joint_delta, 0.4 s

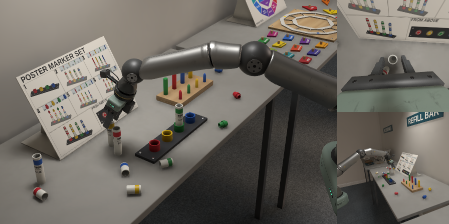R joints 3 59 -4 47 -5 49 20, 831 -87 881, 41 -16 -90, -36 -93 0, 48. Torso joints 430. Base. Camera 529 1259 1712, 7 -86 -51, -100 -7 -1

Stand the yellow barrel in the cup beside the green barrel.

R501513500498500489501500 B500500500
